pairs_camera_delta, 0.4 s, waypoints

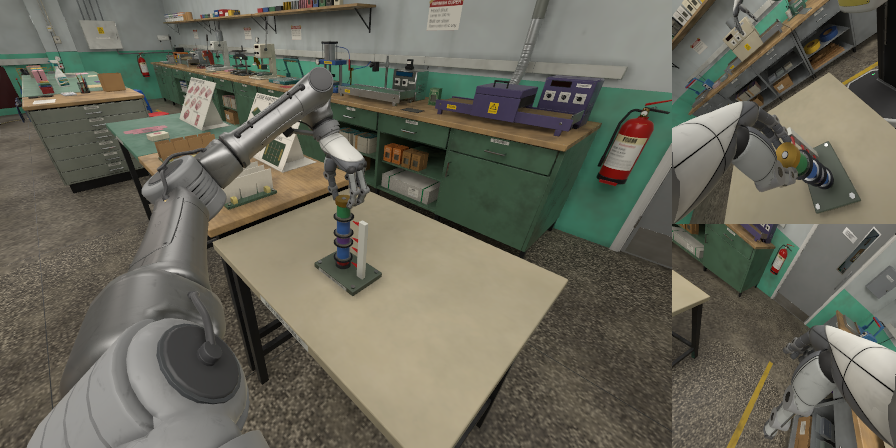R 599 161 124, 0 85 53, 75 -35 56, 104, tips 9 -10 133, 25 112 135, 7 113 135, -11 113 131. L 19 -61 725, 2 85 53, -76 -33 56, 36, tips 14 -24 134, 26 -76 135, 7 -76 135, -11 -44 63. Base. Head 49 32. Camera 1310, 0 -85 -53

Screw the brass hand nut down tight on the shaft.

R: position x=-1 y=+0 z=-1 rotation rx=+0.1 ry=+0.0 rz=+0.0 | L: position x=+0 y=+0 z=-1 rotation rx=-0.3 ry=-29.0 rz=-17.0 grip=+3 thumb thumb_x=+0 thumb_y=+1 thumb_z=-1 index index_x=+0 index_y=-3 index_z=+0 middle middle_x=+0 middle_y=-2 middle_z=+0 ring ring_x=+0 ring_y=+0 ring_z=+1 | base forward=+0 left=-1 turn_left=+0.0 | head pan=-0.2 tilt=+0.0
